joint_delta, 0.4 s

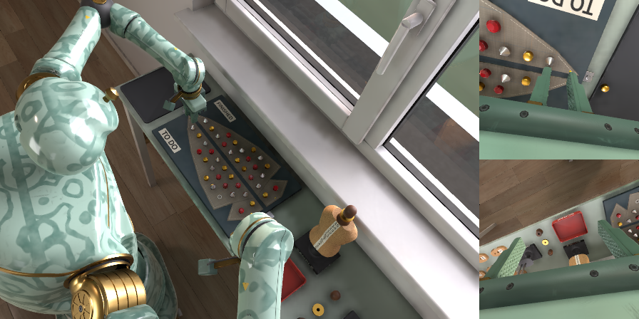R joints 147 71 -103 130 -106 130 -166, 342 -298 1094, 0 0 -100, 0 100 0, 110. L joints 105 58 -110 117 110 -89 96, 444 272 849, 0 1 -100, -18 98 1, 25. Torso joints 256. Base. Camera 202 -416 1847, 27 42 -87, 90 -44 7

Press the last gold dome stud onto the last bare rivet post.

R500500500500499500500500 L479602515429501502330500 B500500500
